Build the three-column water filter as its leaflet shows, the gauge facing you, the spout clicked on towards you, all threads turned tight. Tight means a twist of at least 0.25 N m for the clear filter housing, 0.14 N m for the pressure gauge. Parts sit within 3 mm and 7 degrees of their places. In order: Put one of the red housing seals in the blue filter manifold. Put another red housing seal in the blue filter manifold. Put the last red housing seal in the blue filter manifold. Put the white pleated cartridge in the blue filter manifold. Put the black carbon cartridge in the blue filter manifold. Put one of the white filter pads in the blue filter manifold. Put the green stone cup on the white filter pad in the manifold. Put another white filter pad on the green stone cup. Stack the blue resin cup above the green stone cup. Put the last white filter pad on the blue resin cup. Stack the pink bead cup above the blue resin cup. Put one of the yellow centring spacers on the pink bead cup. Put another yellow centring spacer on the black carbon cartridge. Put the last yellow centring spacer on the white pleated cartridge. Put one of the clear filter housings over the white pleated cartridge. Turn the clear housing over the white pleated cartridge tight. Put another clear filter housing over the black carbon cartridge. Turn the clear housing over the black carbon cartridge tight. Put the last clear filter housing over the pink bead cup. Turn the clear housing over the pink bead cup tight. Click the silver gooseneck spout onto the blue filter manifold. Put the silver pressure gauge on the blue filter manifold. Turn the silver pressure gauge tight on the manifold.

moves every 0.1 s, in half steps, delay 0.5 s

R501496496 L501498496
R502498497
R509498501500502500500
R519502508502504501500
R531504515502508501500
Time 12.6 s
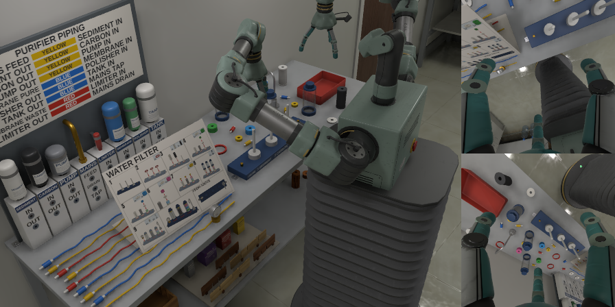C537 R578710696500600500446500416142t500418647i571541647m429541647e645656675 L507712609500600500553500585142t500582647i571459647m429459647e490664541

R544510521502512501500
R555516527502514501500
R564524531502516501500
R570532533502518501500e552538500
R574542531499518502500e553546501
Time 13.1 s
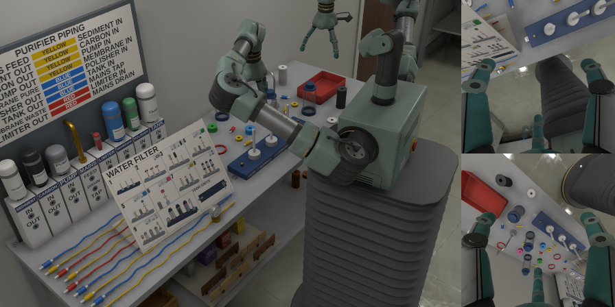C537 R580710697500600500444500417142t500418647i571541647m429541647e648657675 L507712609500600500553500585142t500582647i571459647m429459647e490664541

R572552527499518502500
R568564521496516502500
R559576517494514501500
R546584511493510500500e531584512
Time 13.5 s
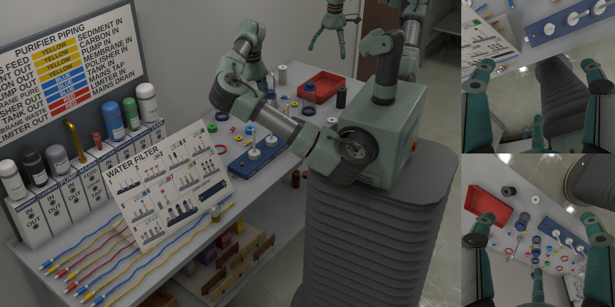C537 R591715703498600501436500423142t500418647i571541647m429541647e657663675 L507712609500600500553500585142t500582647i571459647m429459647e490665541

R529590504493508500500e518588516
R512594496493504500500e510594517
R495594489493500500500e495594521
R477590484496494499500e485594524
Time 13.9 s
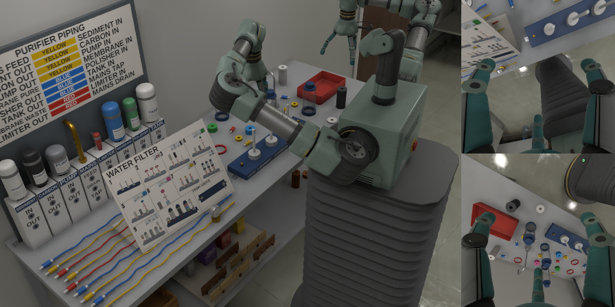C537 R602724708496600499429497429142t500418647i571541647m429541647e665672675 L507712609500600500553500585142t500582647i571459647m429459647e490664541

R462584481497490498500
R450574477498488499500e459586527
R440566474501486498500e449576527
R433554474503484500500e443562525
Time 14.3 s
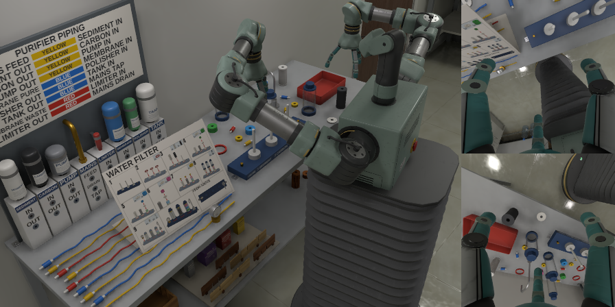C537 R606744709496600494426492433142t500418647i571541647m429541647e670692678 L507712609500600500553500585142t500582647i571459647m429459647e490665541

R430540475506482499500e435548525
R431530476506482499500e438540522
R435520478508484499500e440534519
R441514480508484499500e441522517
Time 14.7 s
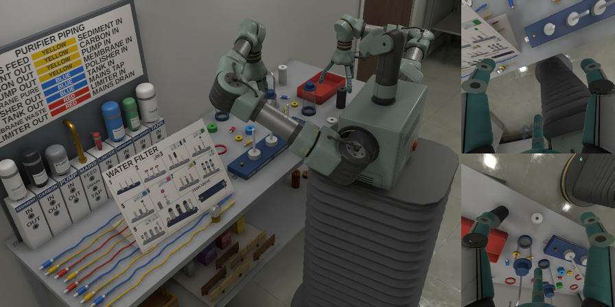C537 R598759706497600491431492428142t500418647i571541647m429541647e664707682 L507712609500600500553500585142t500582647i571459647m429459647e489664541

R450508484508486499500
R459502485507488500500
R469500488506492499500
R480498491503494500500
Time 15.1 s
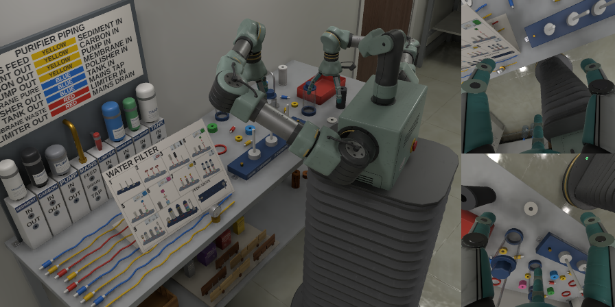C537 R587765702499600494439494421142t500418647i571541647m429541647e656713685 L507712609500600500553500585142t500582647i571459647m429459647e490665541

R491498496
hold
R500496497502500501500
hold
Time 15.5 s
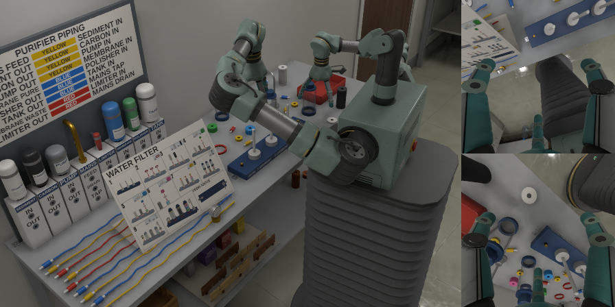C537 R577767700500600499446499416142t500418647i571541647m429541647e646717688 L507712609500600500553500585142t500582647i571459647m429459647e490664541

hold
R502498497
hold
R502496497t500505500i496498500m504498500 L500498493t500495500i495503500m505503500
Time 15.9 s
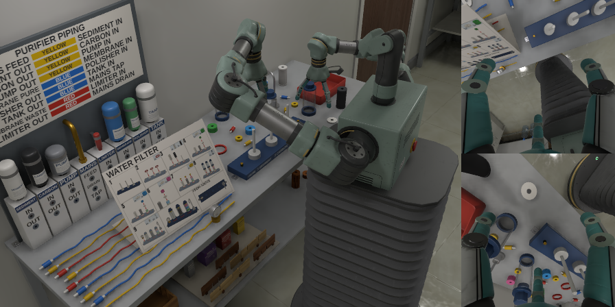C537 R575767699500600500447500415142t500418647i571541647m429541647e644717688 L507712609500600500553500585142t500582647i571459647m429459647e490664541

R501490498t500512500i490494500m510494500 L495500477500498500500t500488500i489506500m511506500
R500484497i490494500m510494500 L488502452500494500500t500488500i490506500m510506500
R500480497t500510500i491495500m509495500 L475506421500490500500t500490500i491505500m509505500
R498476496t500507500i491495500m509495500 L467508398500486500500t500493500i490506500m510506500
R497470498500502500500t500506500i491495500m509495500 L462510385500482500500t500495500i490506500m510506500
R494466501t500505500i491495500m509495500 L461510379500480500500t500495500i490506500m510506500
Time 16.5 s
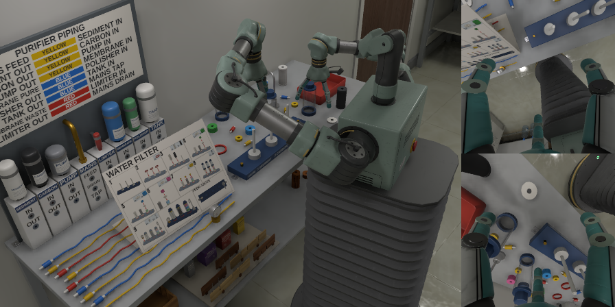C537 R575767699500600500447500415142t500421647i569540647m431540647e645717688 L507712609500600500553500585142t500579647i568461647m432461647e489665540

R494466505500504500500t500506500i491495500m509495500 L462510377500476500500t500494500i490506500m510506500
R491466509500506500500t500507500i491495500m509495500 L462510377500474500500t500493500i490506500m510506500
R490468507500508500500t500508500i491495500m509495500 L462510377500474500500t500492500i490506500m510506500
R488472506500508500500t500508500i496498500m504498500 L462510377500472500500t500491500i496502500m504502500
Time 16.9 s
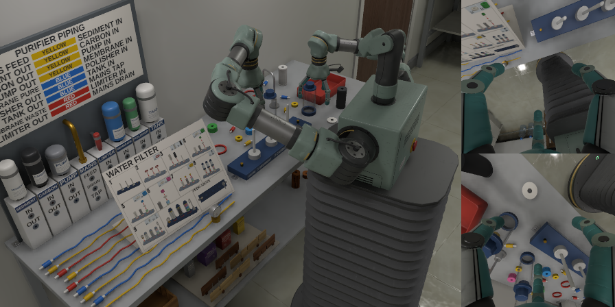C537 R575764699500600500447500415115t500434647i556533647m444533647e644716689 L502714595500600500548500588114t500566647i556468647m444468647e483666524

R488476506500508500500t500508500i496498500m504498500 L462510377500472500500t500491500i496502500m504502500
R490480507500508500500t500508500 L462510377498472499500t500491500i497502500m503502500
R490480507500508500500t500500499i493496499m507496499 L460512376498472499500t500491500
R490480507501510498500t500512498i479488495m521488495 L460510376500472500500t500496500i492504499m508504499
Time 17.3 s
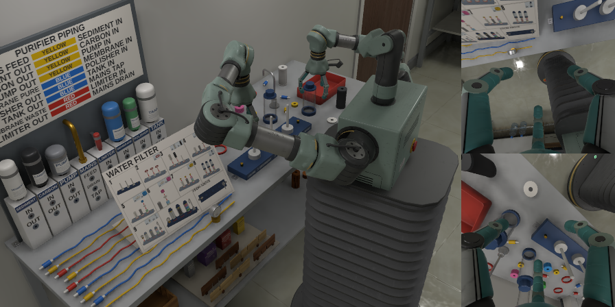C537 R574758701500600500444500417094t500441647i546527647m454527647e641714689 L495716573500600501534499594091t500559647i544475647m456475647e481670502

R487480508501510498500t500505499i494497499m506497499e479484505 L462512377499472502500t500486497i479512494m521512494
R487482508500510500500t500502500i505503500m495503500 L461510379499474502500t500494499i494504499m506504499
R489484509502508501500 L461512379497476500500t500499500i505497501m495497501
R490488507502506501500 L463510380498478499500t500506502
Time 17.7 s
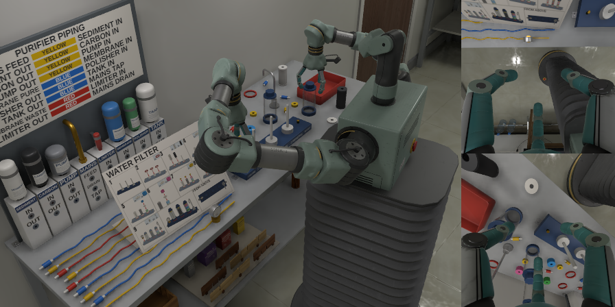C537 R572754702500600499440499420081t500451647i541524647m459524647e638713690 L487718551500600501517499599076t500548647i539478647m461478647e484675479

R493496507500504500500 L465510387500482500500t500505501
R494502505500504500500 L470508400499486502500t500502500
R495506504 L477504425499490502500
L484502450
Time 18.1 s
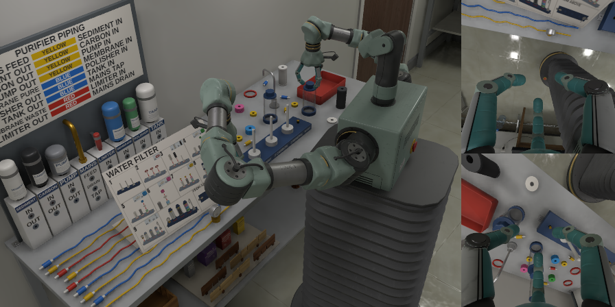C537 R569751704500600500436500424068t500455646i535521646m465521646e635711691 L480721529500600501499499600049t500537645i526485644m474485644e492682459

R500502500i500500501m500500501 L493500475
R503500500
L502498497
hold
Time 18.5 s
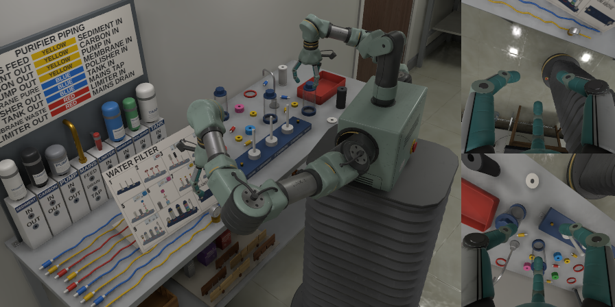C537 R568751706500600500434500425077t500453646i540524646m460524646e634710691 L474723511500600501489499599069t500543647i536479647m464479647e499687448

hold
hold
hold
R503496500 L503496500
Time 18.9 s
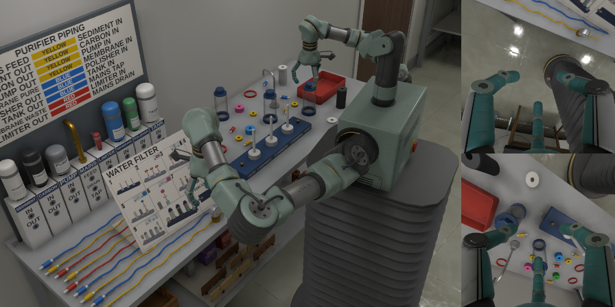C537 R567752706500600500433500426078t500453646i541524647m459524647e634711691 L472724504500600501487499599069t500543647i537479647m463479647e501690445

R504496498 L504494498
hold
hold
L501498498
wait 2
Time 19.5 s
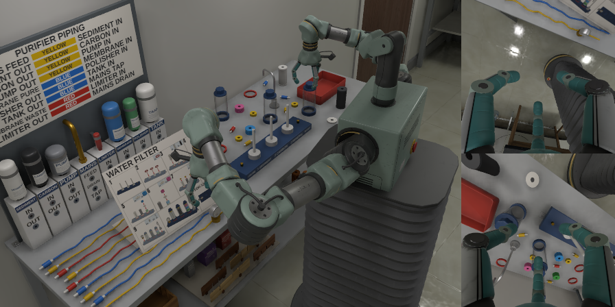C537 R567752706500600500433500426078t500453646i540524647m460524647e634711691 L472723504500600500487500599069t500543647i537479647m463479647e501690445

B500499503
B500495510
B499489521
B499483532
B499479543
B500474552
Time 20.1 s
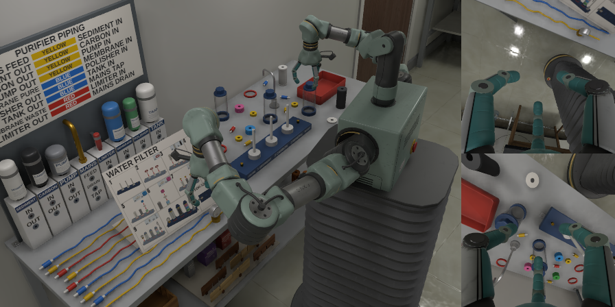C537 R567752706500600500433500426078t500453646i540524647m460524647e634711691 L472723504500600500487500599069t500543647i537479647m463479647e502690445

B500470560
R500498500 B500466567
B500463573
B500461577
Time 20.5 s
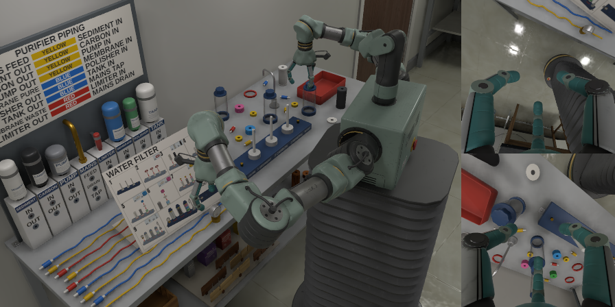C537 R559751707500600500439500421078t500453646i540524647m460524647e625711698 L478723499500600501480499598069t500543647i537479647m463479647e515690442

B500460580
B500459582
B500459583
B500459581
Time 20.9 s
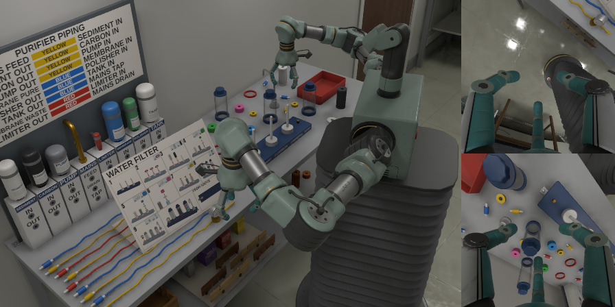C537 R541752708500600500451500413078t500453646i540524647m460524647e609711708 L493723490500600500465499594069t500543647i537479647m463479647e535690439

B500461578
B500463573
B500466568
B500469561
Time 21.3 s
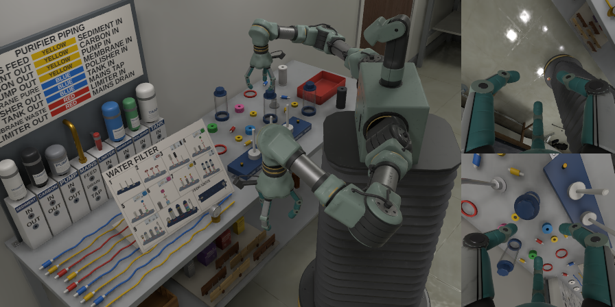C537 R515751704500600500473500404078t500453646i540524647m460524647e580711720 L519723481499600500444499583069t500543647i537479647m463479647e571690441

B499474553
B499479543
B499483533
B500488523
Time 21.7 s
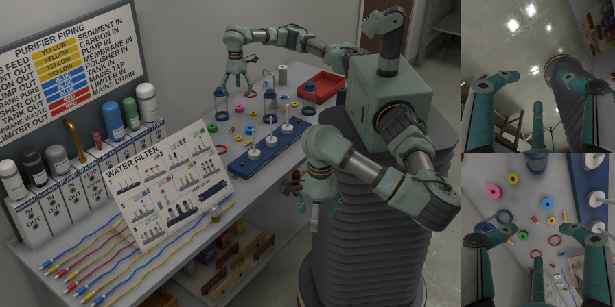C537 R487752693500600500498500400078t500453646i540524647m460524647e544711725 L547723478499600500425499566069t500543647i537479647m463479647e612690454

B500494512
hold
hold
hold
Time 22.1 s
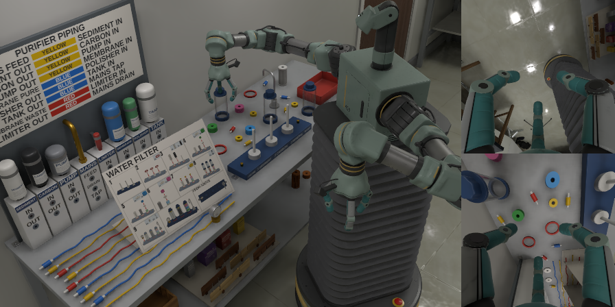C537 R474752684500600500512500401078t500453646i540524647m460524647e529711724 L562723480499600500417500556069t500543647i537479647m463479647e627690462

hold
hold
hold
hold
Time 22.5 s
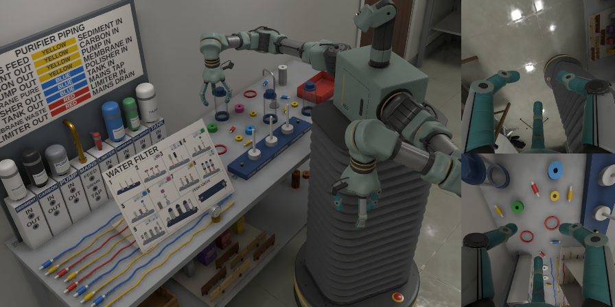C537 R470752681500600500516500401078t500453646i540524647m460524647e523711723 L567723480499600500415500552069t500543647i537479647m463479647e632690466

hold
R500500500
R488510497500498500500
R473526492500496500500
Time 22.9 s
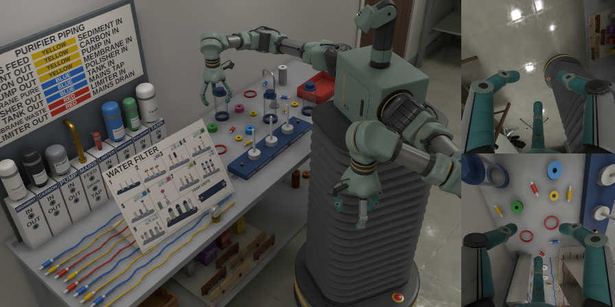C537 R470751681500600500516500401078t500453646i540524647m460524647e523711723 L568723480499600500415499552069t500543647i537479647m463479647e632690466

R451546487500494500500
R435564482500490500500
R421574479500488502500
R416580477500484502500
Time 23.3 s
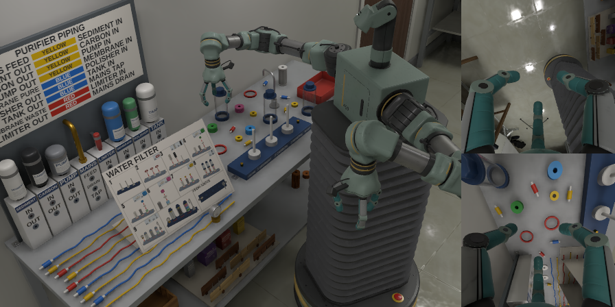C537 R469752681500600500516500401078t500453646i540524647m460524647e523711723 L567723480499600500415500552069t500543647i537479647m463479647e632690466

R416582477500484502500
R421584479500486502500
R433584482500490502500
R449580485500494502500
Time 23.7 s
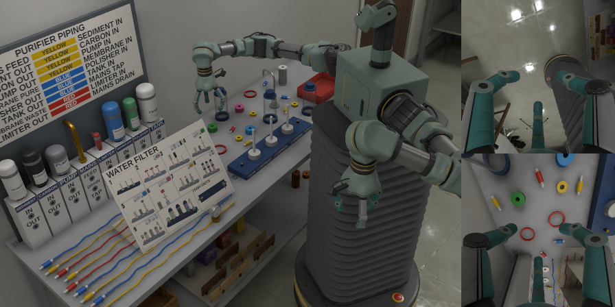C537 R458763677501600500522500402078t500453646i540524647m460524647e517716715 L567723480499600500415500552069t500543647i537479647m463479647e632690466

R469564492500496502500
R484546497
R496524500
hold
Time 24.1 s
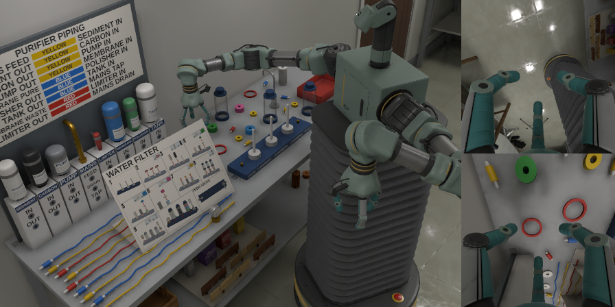C537 R445776674501600500529499404078t500453646i540524647m460524647e510721704 L567723480499600500415500552069t500543647i537479647m463479647e632690466

R502500500
hold
hold
hold
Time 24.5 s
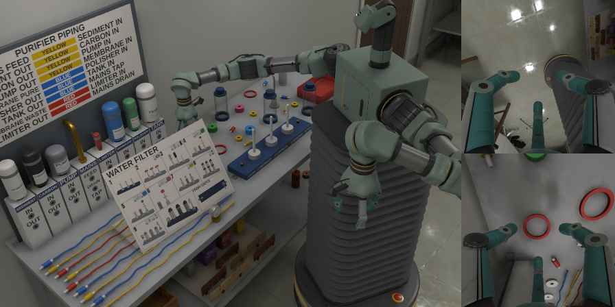C537 R439788672501600500532499405078t500453646i540524647m460524647e506726694 L567723480499600500415500552069t500543647i537479647m463479647e632690466

hold
R504514502
R504530502500500502500
R502546502
R502548502
R502540502
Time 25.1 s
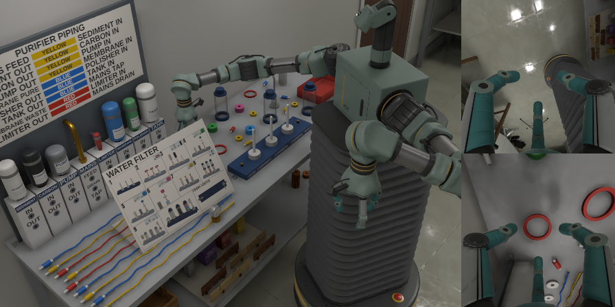C537 R439789672500600500532500405078t500453646i540524647m460524647e506727694 L567723480499600500415500552069t500543647i537479647m463479647e632690466

R502526502
R502516500
R502512500
hold
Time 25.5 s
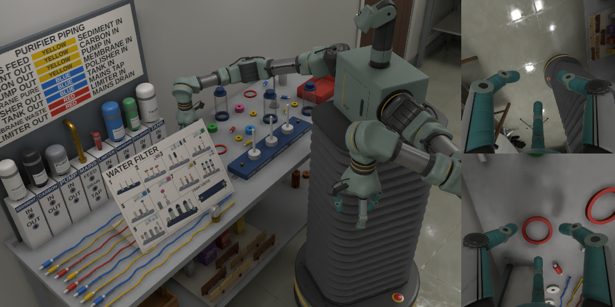C537 R439795672500600500532500405078t500453646i540524647m460524647e507731693 L567723480499600500415500552069t500543647i537479647m463479647e632690466

hold
hold
hold
Ri500501500
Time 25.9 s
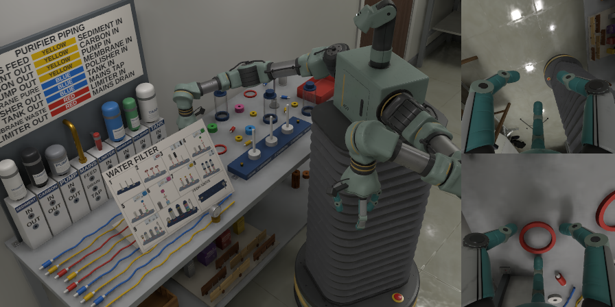C537 R439800672500600500532500405078t500453646i541523647m460524647e507732691 L567723480499600500415500552069t500543647i537479647m463479647e632690466

Rt500504500i496498500m503498500
Rt500512500i489494500m510494500
R504506504502500500500m510494500
Rt500511500m511494500
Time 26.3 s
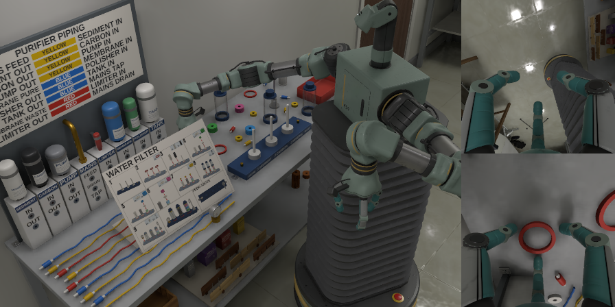C537 R439800672500600499532500405077t500453646i541523646m460523647e507732691 L568723480499600500415499552069t500543647i537479647m463479647e632690466

Rt500505500i495498500m505497500
R502508504t500502499m503498499
Rt500504498i492496498m507496498
Rm508495498
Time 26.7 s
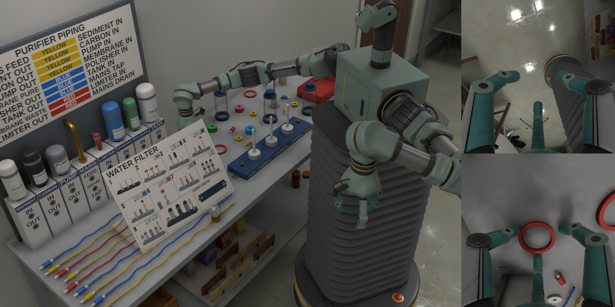C537 R439800672500600499532499405068t500460646i538521646m463521647e507733691 L568723480499600500415499552069t500543647i537479647m463479647e632690466

R502504504t500505499
R506486504
R510464501502498500500
R524432493500496502500
R541412481500492502500
R564404472500486500500
R578410463500480498500
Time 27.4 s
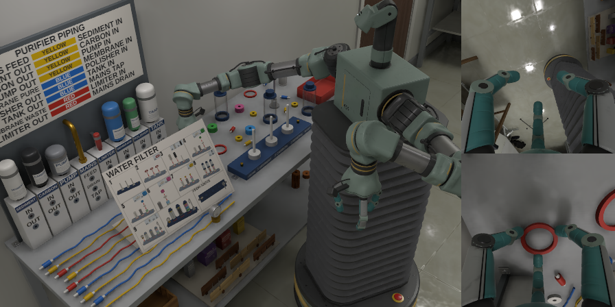C537 R439800672500600500532500405059t500464646i534519646m467519646e507732691 L568723480499600500415499552069t500543647i537479647m463479647e632690466

R590420459500474498500
R593428454500468498500
R599434452500464498500e516480531
R601438450500462498500
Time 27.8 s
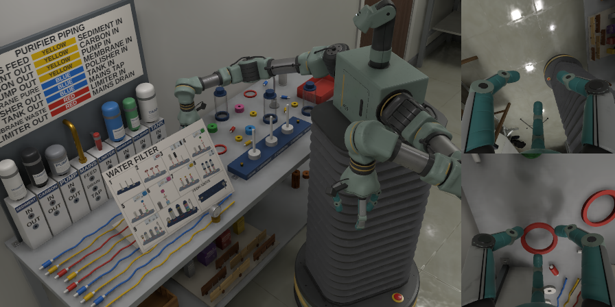C537 R442791671499600500534501406059t500464646i534519646m467519646e508729698 L567723480500600500415500552069t500543647i537479647m463479647e632690466

R603442450498460498500
R603446450498458498500
R605448450500458498500
R605450450500460498500
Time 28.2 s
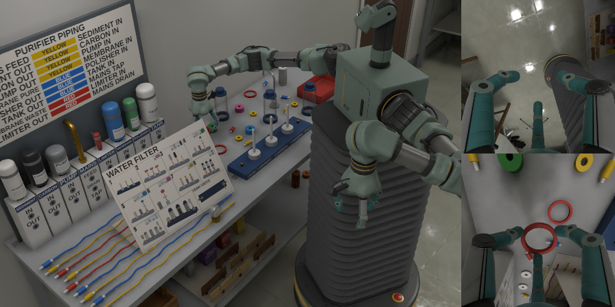C537 R459774662499600501550501414059t500464646i534519646m467519646e513721709 L567723480499600500415500552069t500543647i537479647m463479647e632690466

R607452449500462498500
R605456450500466498500
R595466454500472498500
R580482461500478498500t500506499i493495499m508497499
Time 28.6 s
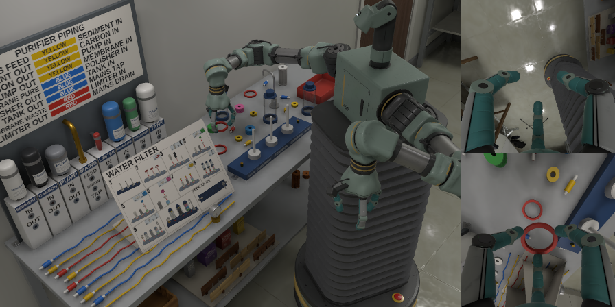C537 R478764653499600500570501429059t500464646i534519646m467519646e515718712 L567723480500600500415500552069t500543647i537479647m463479647e632690466

R556500473498486498500
R533512484
R516512493
R506506500
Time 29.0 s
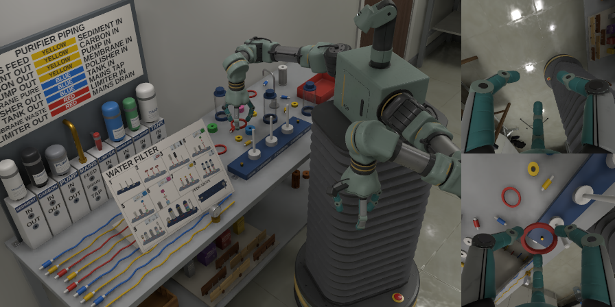C537 R496756644498600500584502446059t500464646i534519646m467519646e512715709 L567723480499600500415500552069t500543647i537479647m463479647e632690466

hold
hold
hold
hold
